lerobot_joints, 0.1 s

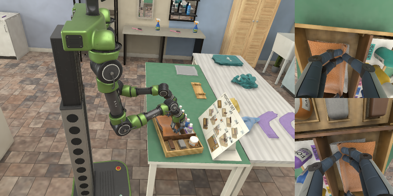R joints -19 5 96 -13 -63 -160, 545 -84 884, 0 0 -100, -100 -2 0, 0, tips 0 -13 145, 12 2 146, -12 3 146. L joints -17 5 97 -13 -63 -161, 547 104 883, 0 0 -100, 100 2 0, 0, tips 0 4 144, 12 -12 144, -12 -8 147. Torso joints 705. Base. Camera 76 -1095 1866, 19 81 -56, 98 -19 7
{"right_j1.pos": -19.1, "right_j2.pos": 5.1, "right_j3.pos": 96.5, "right_j4.pos": -13.1, "right_j5.pos": -63.3, "right_j6.pos": -160.1, "right_grip.pos": 0, "right_thumb_x.pos": 0.0, "right_thumb_y.pos": -13.4, "right_thumb_z.pos": 144.7, "right_index_x.pos": 11.5, "right_index_y.pos": 1.7, "right_index_z.pos": 145.6, "right_middle_x.pos": -11.5, "right_middle_y.pos": 2.6, "right_middle_z.pos": 146.5, "left_j1.pos": -16.8, "left_j2.pos": 4.6, "left_j3.pos": 96.9, "left_j4.pos": -12.9, "left_j5.pos": -63.3, "left_j6.pos": -160.6, "left_grip.pos": 0, "left_thumb_x.pos": 0.0, "left_thumb_y.pos": 4.4, "left_thumb_z.pos": 144.0, "left_index_x.pos": 11.5, "left_index_y.pos": -11.7, "left_index_z.pos": 144.0, "left_middle_x.pos": -11.5, "left_middle_y.pos": -7.9, "left_middle_z.pos": 147.1, "t1.pos": 704.8, "forward.pos": 0.0, "left.pos": 0.0, "turn_left.pos": 0.0}

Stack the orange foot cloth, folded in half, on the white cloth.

{"right_j1.pos": -19.1, "right_j2.pos": 5.0, "right_j3.pos": 96.4, "right_j4.pos": -13.1, "right_j5.pos": -63.2, "right_j6.pos": -160.1, "right_grip.pos": 0, "right_thumb_x.pos": 0.0, "right_thumb_y.pos": 4.6, "right_thumb_z.pos": 136.7, "right_index_x.pos": 11.5, "right_index_y.pos": -9.3, "right_index_z.pos": 139.6, "right_middle_x.pos": -11.5, "right_middle_y.pos": -11.4, "right_middle_z.pos": 139.5, "left_j1.pos": -16.8, "left_j2.pos": 4.6, "left_j3.pos": 96.9, "left_j4.pos": -13.0, "left_j5.pos": -63.1, "left_j6.pos": -160.5, "left_grip.pos": 0, "left_thumb_x.pos": 0.0, "left_thumb_y.pos": -10.6, "left_thumb_z.pos": 135.0, "left_index_x.pos": 11.5, "left_index_y.pos": -4.7, "left_index_z.pos": 141.0, "left_middle_x.pos": -11.5, "left_middle_y.pos": 8.1, "left_middle_z.pos": 139.1, "t1.pos": 704.8, "forward.pos": 0.0, "left.pos": 0.0, "turn_left.pos": 0.0}
